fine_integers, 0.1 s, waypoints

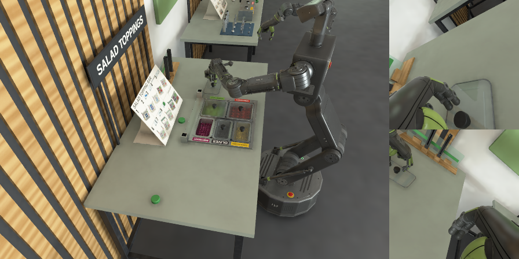R 368 -335 1102, 1 1 -100, 99 15 1, 46, tips 15 16 124, 23 77 126, 6 77 125, -10 40 66, -21 39 60. L 605 -14 891, 0 1 -100, -69 73 1, 44, tips 15 -17 124, 24 -77 126, 6 -77 125, -10 -40 66, -22 -39 60. Base. Camera -99 1500 2019, 37 -63 -68, -89 -46 -5
36810,-33523,110198,20507,23774,162,4632,1544,1585,12430,2336,7710,12561,603,7725,12535,-978,4036,6600,-2142,3884,5992,60468,-1388,89097,-11628,29161,119,4445,1493,-1731,12426,2371,-7677,12565,604,-7674,12538,-1027,-4003,6575,-2161,-3917,5957,0,0,0

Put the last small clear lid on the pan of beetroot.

36900,-33576,110142,20506,23774,167,4624,1551,1546,12399,2332,7705,12563,598,7722,12530,-981,4045,6580,-2140,3883,5976,60379,-1537,87020,-11617,29142,88,4430,1482,-1757,12424,2377,-7758,12566,606,-7668,12541,-1035,-4093,6481,-2083,-3931,5910,-7,-5,0
